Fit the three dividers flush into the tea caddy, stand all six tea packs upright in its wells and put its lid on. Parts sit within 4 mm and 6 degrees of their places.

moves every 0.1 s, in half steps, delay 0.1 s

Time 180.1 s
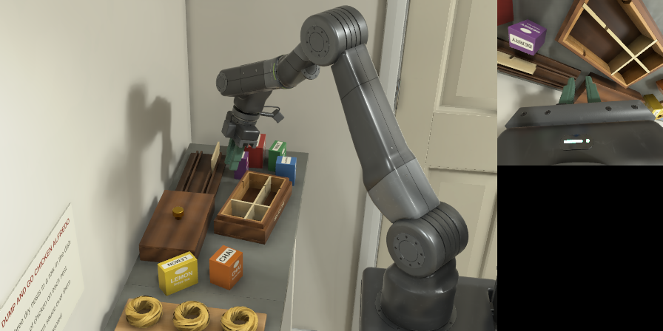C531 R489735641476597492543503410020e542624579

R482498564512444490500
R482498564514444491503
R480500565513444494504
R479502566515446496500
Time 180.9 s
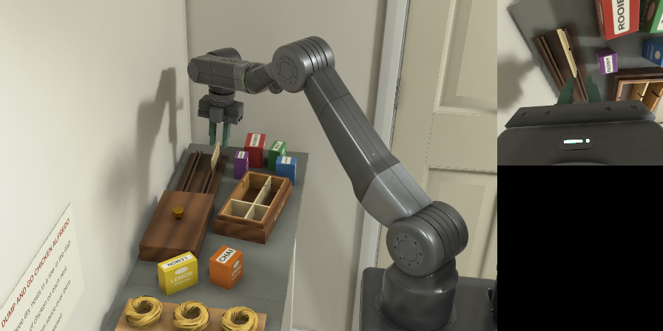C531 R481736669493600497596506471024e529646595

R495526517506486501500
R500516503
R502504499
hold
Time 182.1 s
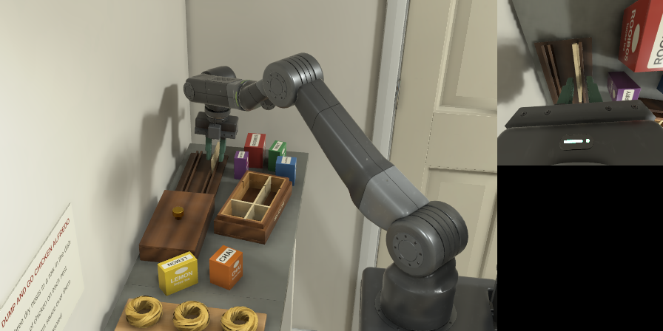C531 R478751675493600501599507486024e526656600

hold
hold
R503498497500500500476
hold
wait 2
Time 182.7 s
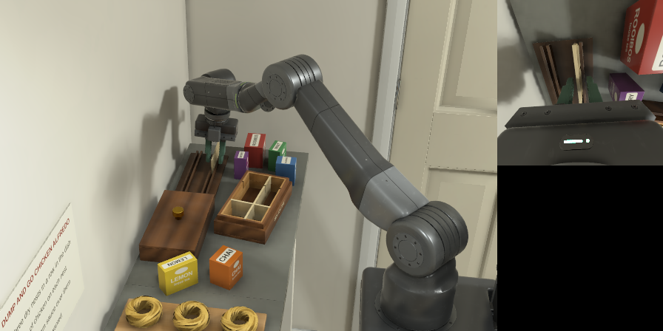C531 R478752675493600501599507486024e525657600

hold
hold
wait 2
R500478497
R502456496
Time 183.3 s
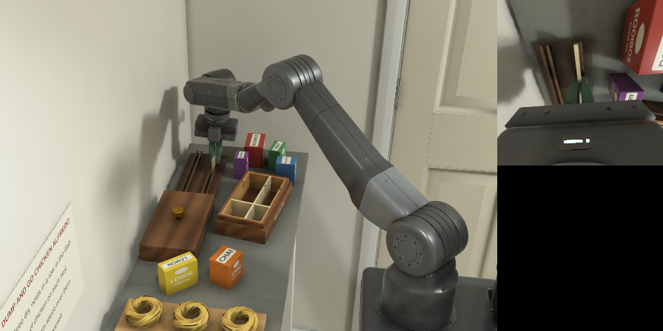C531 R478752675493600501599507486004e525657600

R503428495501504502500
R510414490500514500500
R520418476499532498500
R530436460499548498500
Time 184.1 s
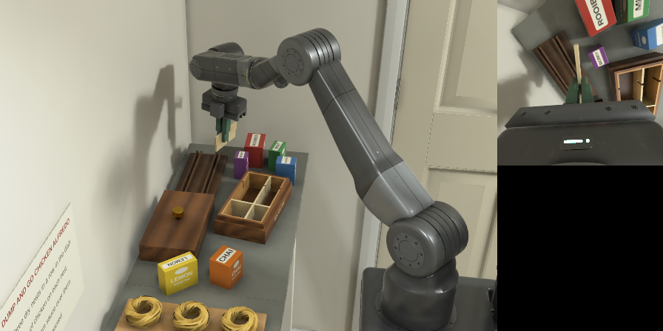C531 R486730664495600502580505441004e534635588

R536496453497562500500
R536498453497562500500
R536498453497560500500
R535498451497560500500
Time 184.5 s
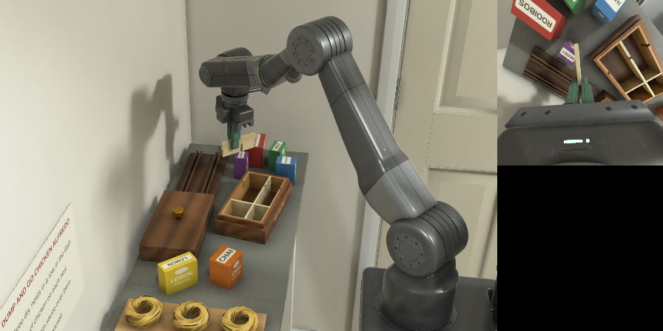C531 R493730654497600502545503411004e539627582

R535498451497560500500
R535498451497560500500
R533502455497558500500
R530506458497554500500
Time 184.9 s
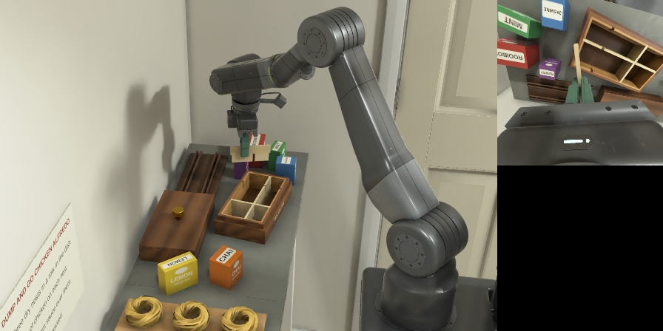C531 R500730644498600502503502400004e543621576

R527518463498548501500
R523528468498540501500
R516534479498526501500
R508534491
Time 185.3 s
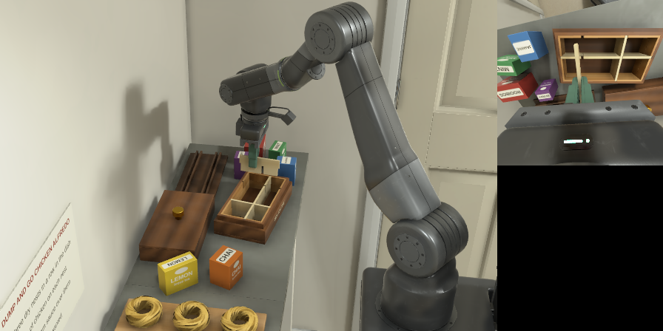C531 R505734638498600501473501404004e544619574

R503524497500502500500
R500510497
R502500496
hold
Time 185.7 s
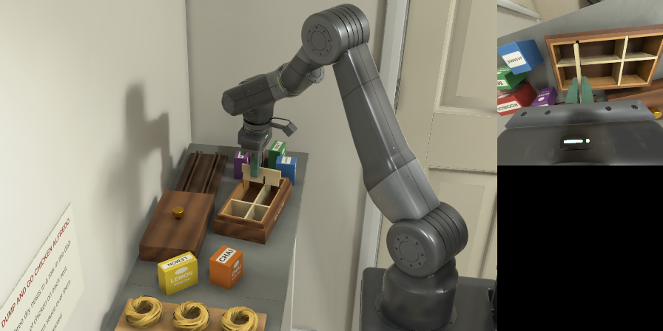C531 R506740637498600501468500405004e543621575

hold
hold
R502500499
R503504497
R503508497
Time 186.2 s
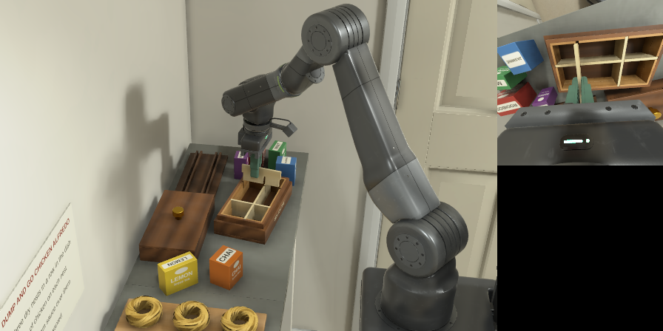C531 R506740637498600501468500405004e543621575

R503508497
R502508499
R502508499
R502510499
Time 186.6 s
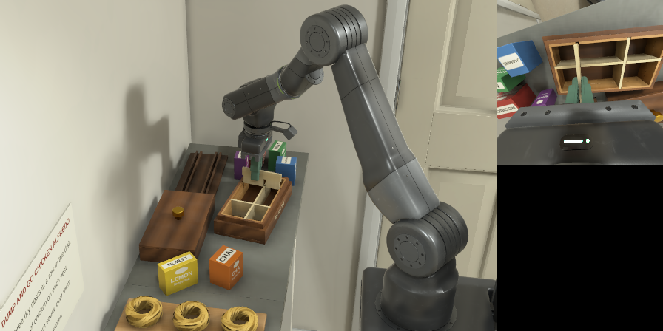C531 R506742637498600501468500405004e542622576

R500510497
R500510497
R500508497
R502508499
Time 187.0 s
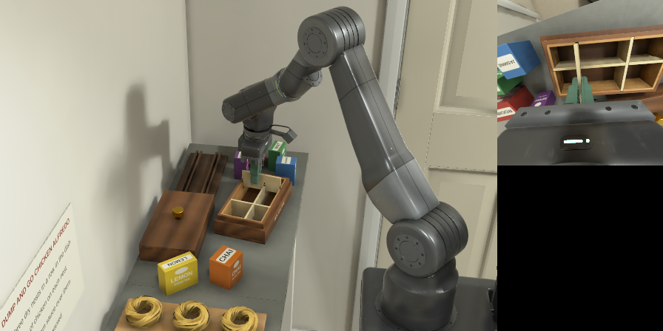C531 R506745637498600501468500405004e541623577

R502508499
R502508499
R500506497
hold
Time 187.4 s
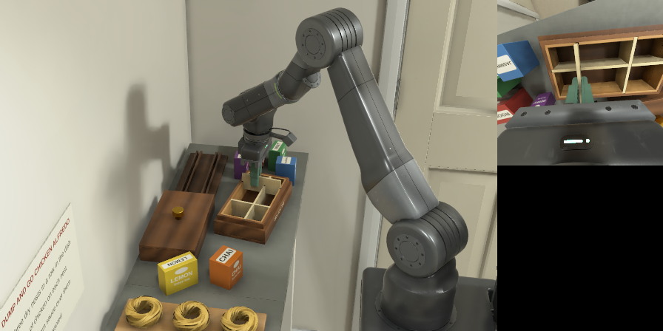C531 R506747637498600501468500405004e540624578

R502500499
R503500500
R504500499
R505500496
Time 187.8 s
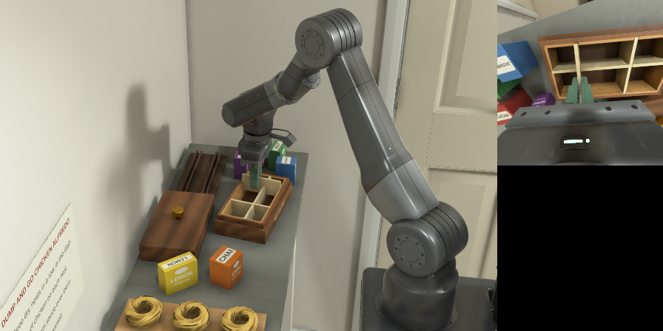C531 R506747637498600501468500405004e540624578

hold
R502502496
R502502499
R501502502
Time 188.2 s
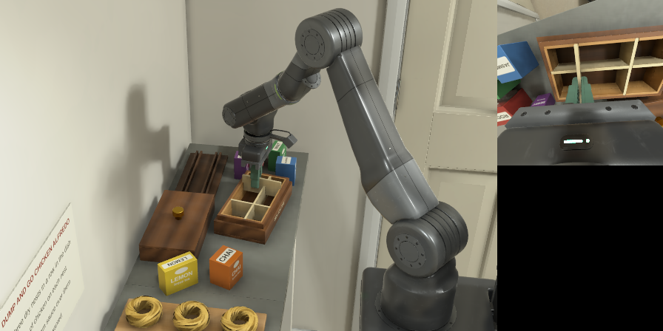C531 R506748637498600501468500405004e540624578

R500502500
R500504497500500497500
R500506497
R502508499
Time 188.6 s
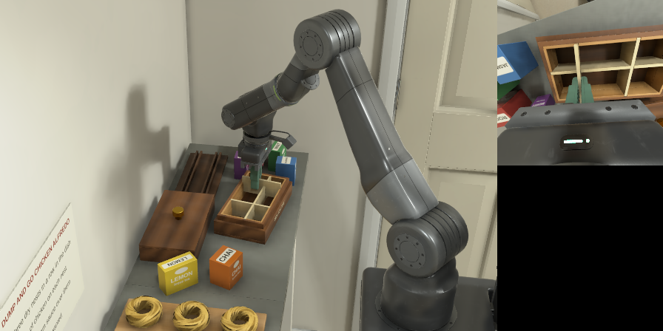C531 R506749637499600501468500405004e540625579

R502508499499500498500
R503508497
R502508499
R502510499
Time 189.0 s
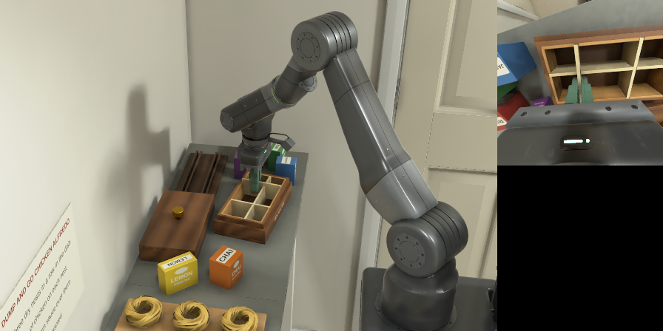C531 R506751637500600500468500405004e538626580

R502508499
R502508499
hold
R502498499
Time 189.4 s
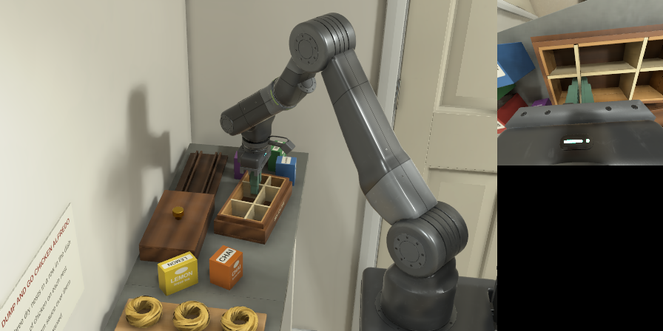C531 R506753637500600500468500405004e538627581

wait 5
R502498499500500500511
hold
hold
hold
R502498496
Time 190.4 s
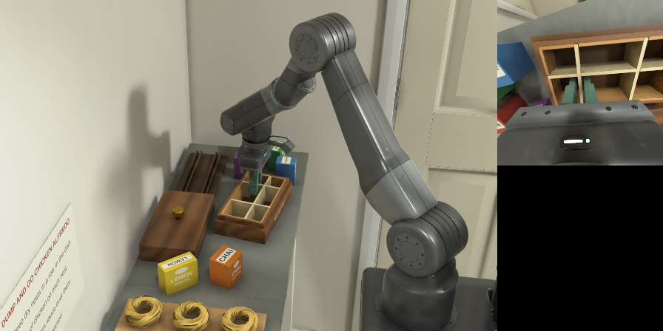C531 R506753637500600500468500405015e538627581

hold
hold
hold
R502478499
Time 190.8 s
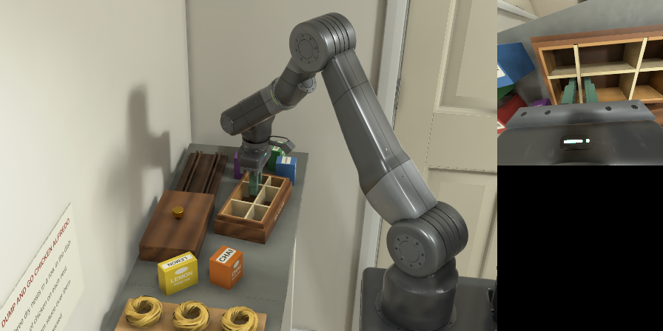C531 R506752637500600500468500405015e538627580

R501456502501500502504
R500430510502498506500
R498420523503496510515
R492432548506492521500
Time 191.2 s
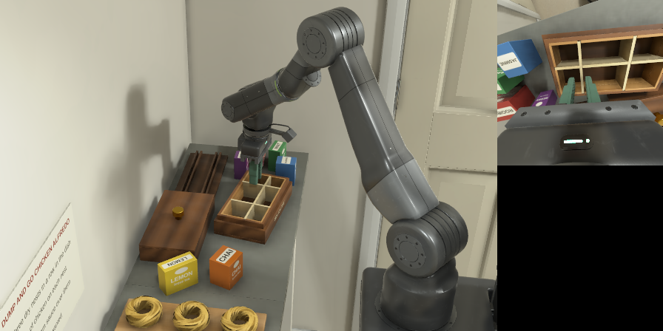C531 R506742638497600501469500405029e541623578

R486454568508490529512
R485478579509488534500
R486492578509488534509
R487500573508488532500
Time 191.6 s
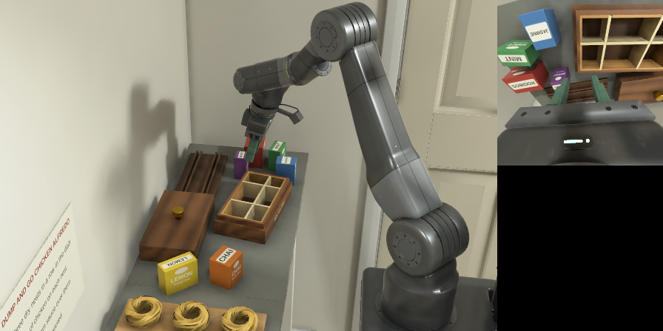C531 R502734655473596506477500403051e549623583

R488502564508490529504
R491508546505492522500
R496512527504496515500
R498510510
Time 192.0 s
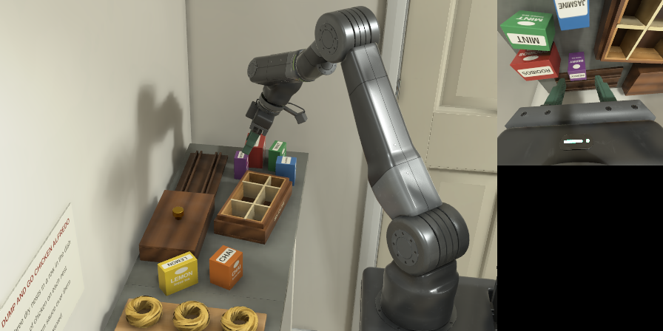C531 R500736666457590508483500401055e551627591

hold
hold
hold
R497508500500498500500
R492520499
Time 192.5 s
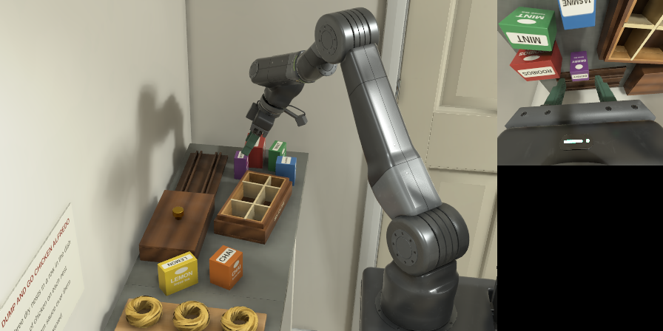C531 R500736666457590508483501401055e551627591

R487532500
R484534500500498500500
R487530500
R490522500
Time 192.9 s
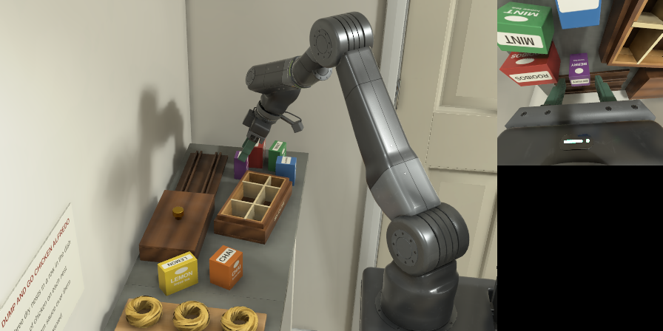C531 R497743667457590507484500401055e548631594

R496510498
hold
hold
R502498499500500500480
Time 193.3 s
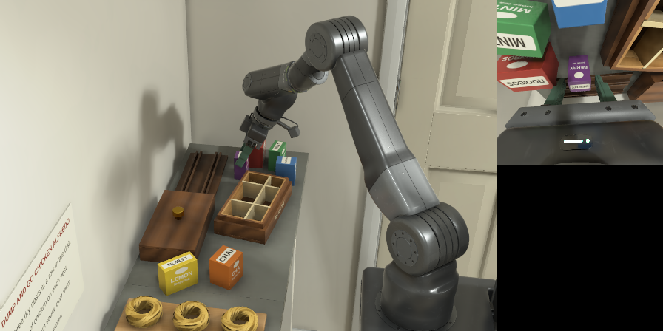C531 R496746667457590507485500401055e547633595

hold
hold
hold
hold
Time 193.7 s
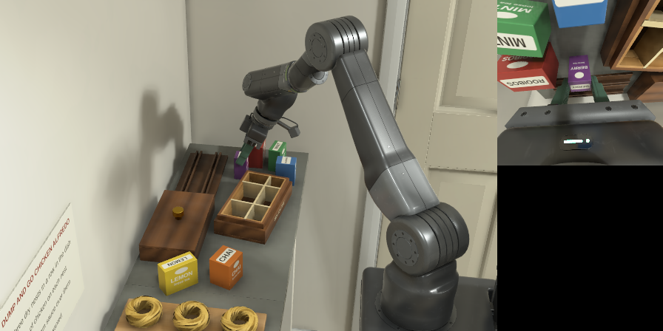C531 R496746667457590507485500401039e546633595

hold
R500480497
R500458497
R503430495
R510414487
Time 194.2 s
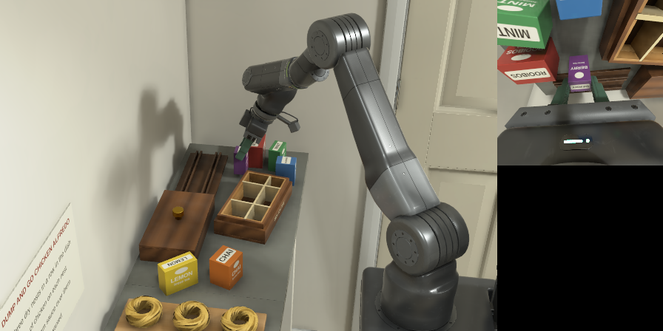C531 R496738667457590507485500401039e548630592

R524412470500504500500
R541424449500510500500
R554448430500512500500
R562474421500514500500
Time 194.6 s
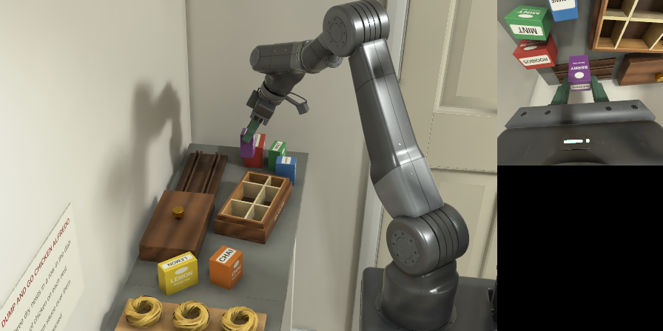C531 R503723657457590510479501402039e556617579

R562496421500514500500
R559508426500514500500
R549524437499510498500
R538534451499508498500
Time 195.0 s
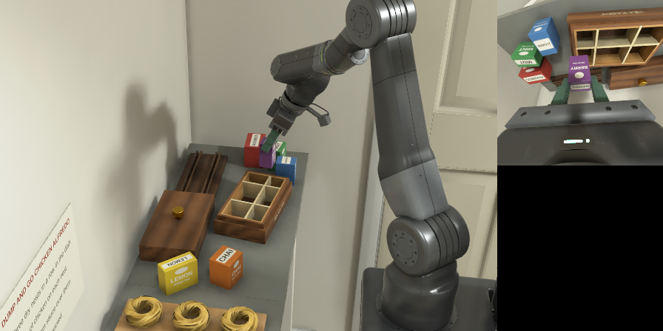C531 R514723644458590514470501405039e563610570

R521538472
R508532488
R502520496
hold
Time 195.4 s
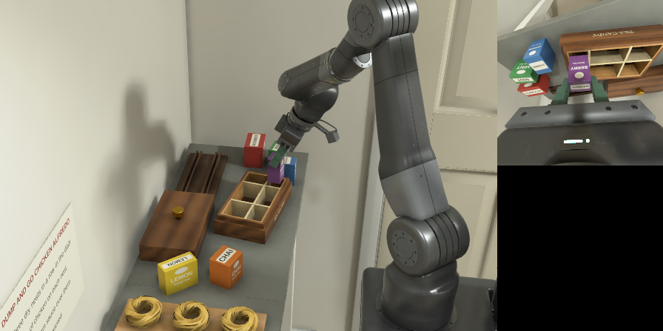C531 R518731639459590514468500405039e563610569

R500500497
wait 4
R499498498
hold
hold
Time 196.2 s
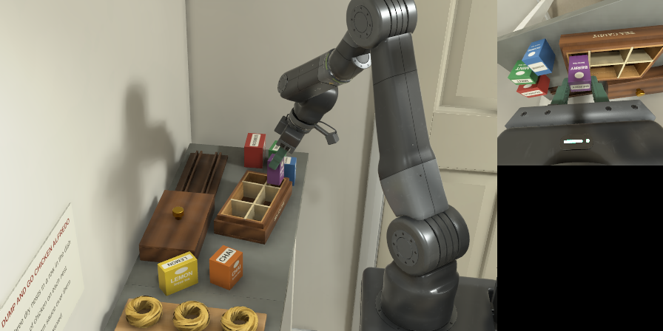C531 R518731639459590514468500405039e563610569

hold
R502506499
R502514499
R502524499
R502532499
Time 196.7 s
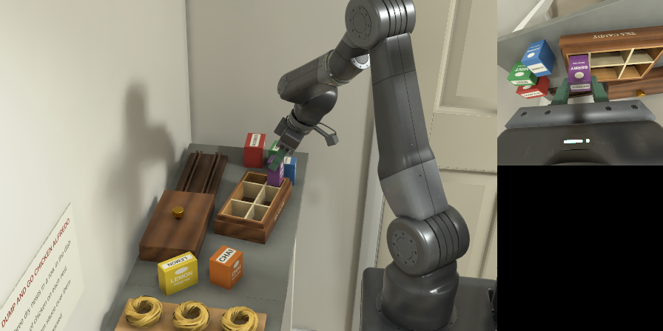C531 R518734639459590514468500405039e562611571

R500540497
R500542497
R500534497
R502522499
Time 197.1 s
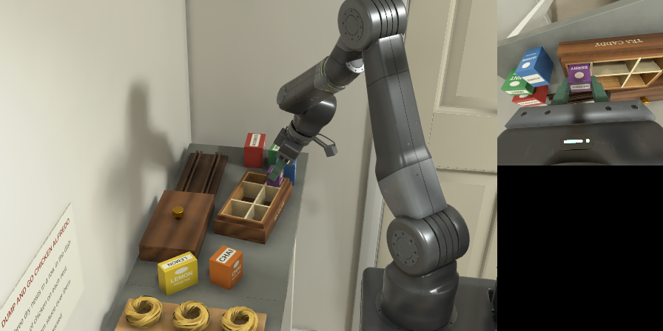C531 R518742639459590514468500405039e559615577

hold
hold
hold
R500500497500500500510
R500498497498500501508
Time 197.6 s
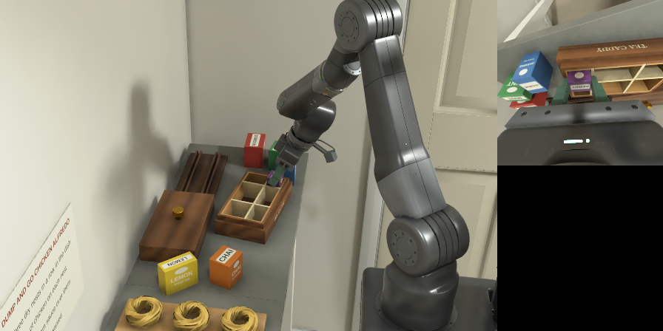C531 R518744639459590514468500405039e558615577

hold
hold
hold
hold
hold
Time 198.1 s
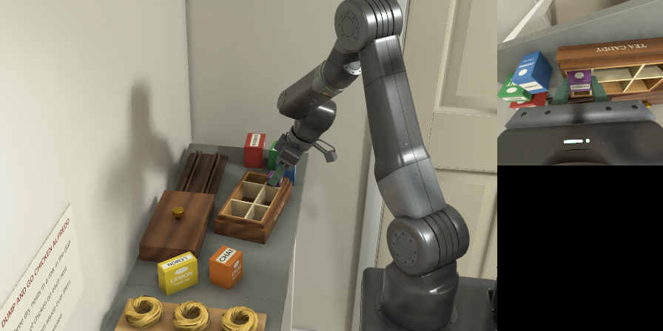C531 R518744639458590514468500405039e559616578

hold
hold
hold
R502484499
R501466502
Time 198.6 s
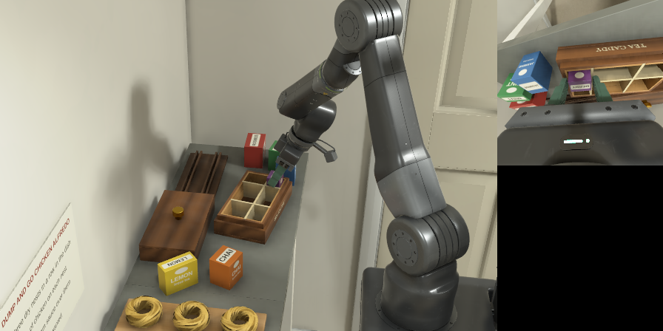C531 R518743639458590514468499405047e559615577

R507448512502498499500
R517442527502494499505
R532460552500488497500
R541484570499482498508
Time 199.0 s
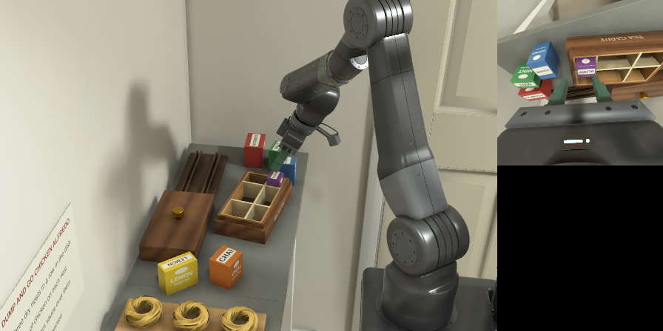C531 R522733645459590512472500404047e563613575

R541504572499482498500
R536512563500484497500
R526516541500490497500
R515518521
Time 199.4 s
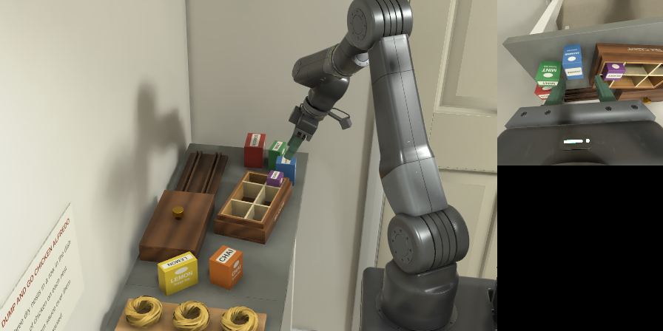C531 R529735659459591507483500401055e565619586

R505512506500498500500
R502504499
hold
hold
R496508498
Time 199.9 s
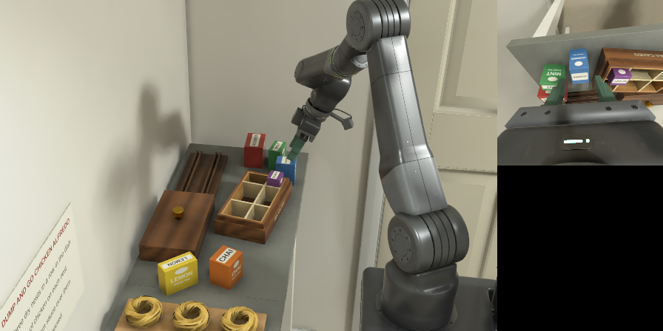C531 R530737660459591506484499401055e565620588

R490520500
R486532501
R486536501
R487530500502498499500
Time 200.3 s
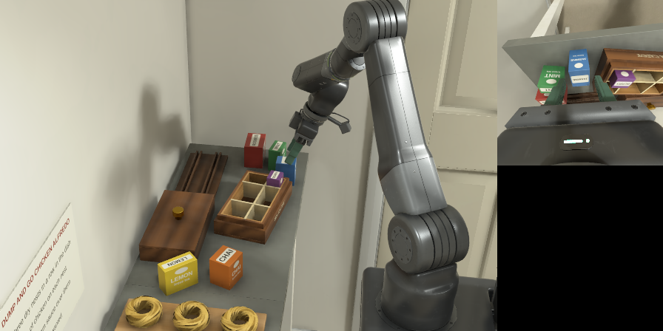C531 R528742660459591506484499401055e563623591

R492520499
R496510498
hold
hold
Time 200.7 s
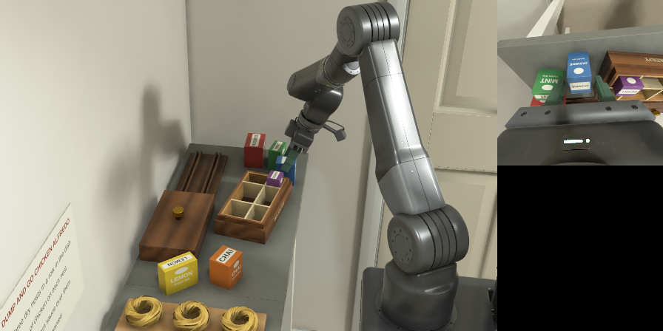C531 R526746660460591506485500401055e561625593

R500498497501500502481
hold
hold
R502500499
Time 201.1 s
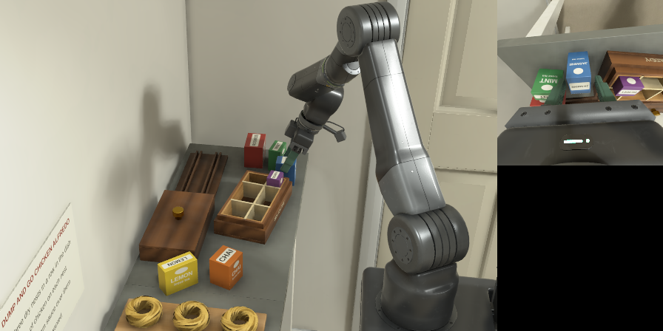C531 R526746660459591507485500401055e561625593

hold
hold
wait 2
R500482497
R500462497
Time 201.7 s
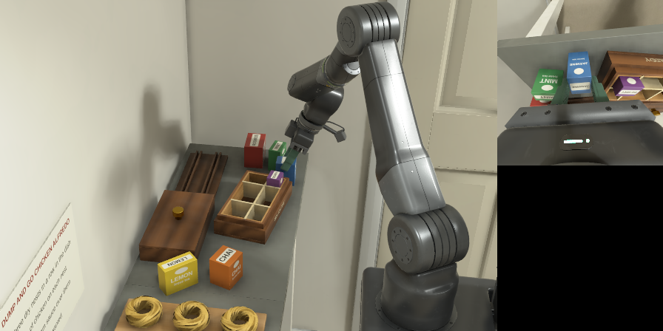C531 R526746660459591506485500401039e561625593

R497436497500500500500
R495420494500502500500
R483412483500504500500
R466418468500508500500
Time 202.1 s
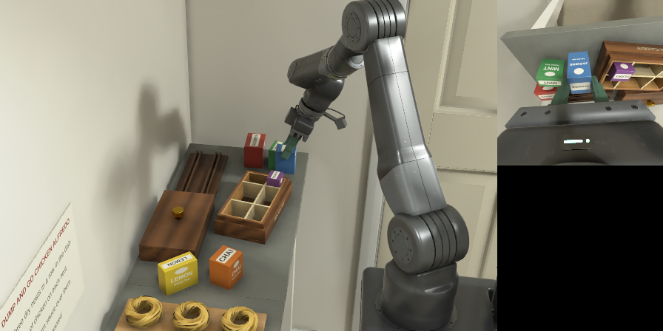C531 R525732660459591507484500401039e564617583

R448444452500514500500
R434472440498518501500
R434494440500516500500
R442506447501514502500
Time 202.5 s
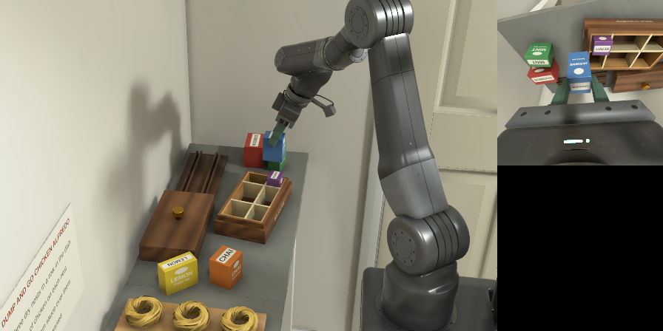C531 R513722649460591511474500404039e561612572

R463516463501510502500
R481520480498506501500
R494514492
R497504497500500500500
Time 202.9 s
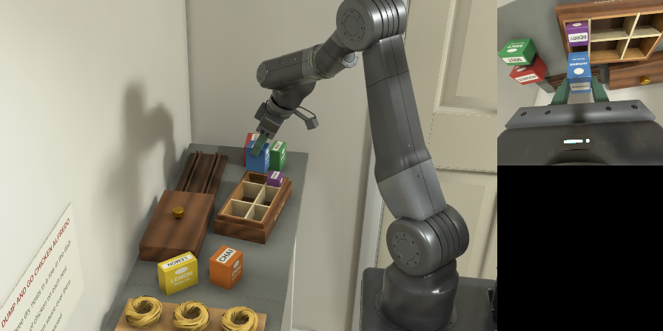C531 R506725643461591513468500405039e558612570

hold
hold
R503514497
R502530499
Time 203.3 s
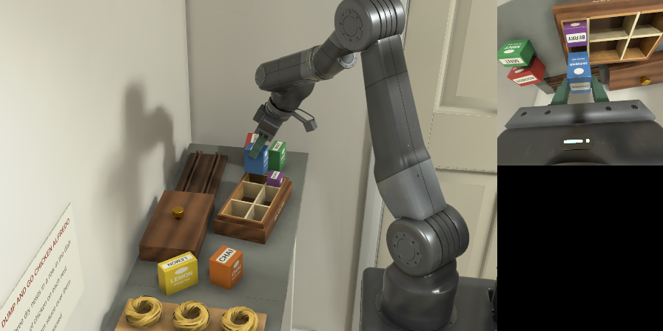C531 R506726643461591513468500405039e558612570

R502534499
R500528497
R502526496
R502530496
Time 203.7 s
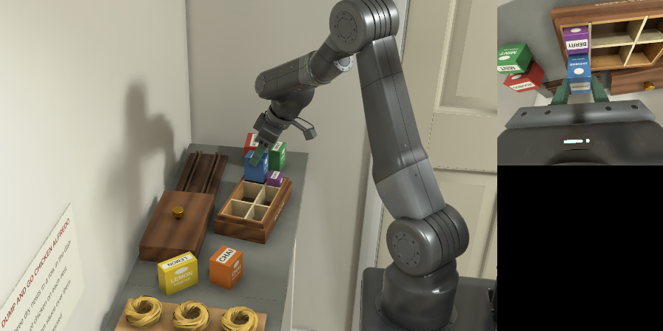C531 R506733643461591513468500405039e556614573

R502538499
R502544499
R502536499
R500524497
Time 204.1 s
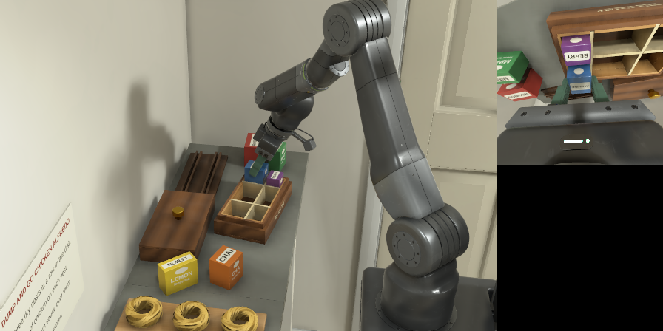C531 R506741643461591513468500405039e553618577

hold
R502502496
hold
R502498499
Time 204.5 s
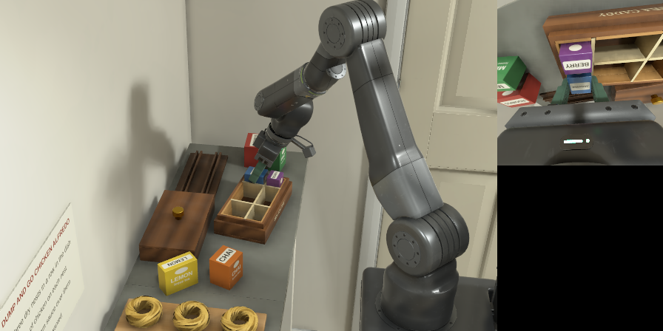C531 R506744643461591513468500405039e551619579

R502498499500500500510
R502498499500500500508
hold
hold
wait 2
